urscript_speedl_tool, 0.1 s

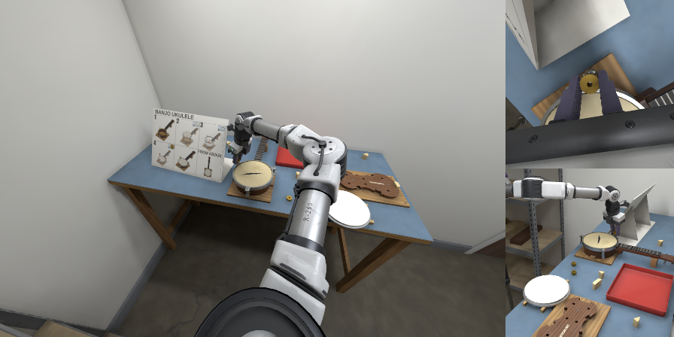R -76 506 640, -22 96 15, 57 0 82, 23. Base. Camera 599, 0 66 75, 100 0 0

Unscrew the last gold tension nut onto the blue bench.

speedl(in_tool([0.000, 0.000, 0.000, 0.03, 0.01, -0.15]), a=5)
rq_move(255)
set_base([0.000, 0.000, 0.00])
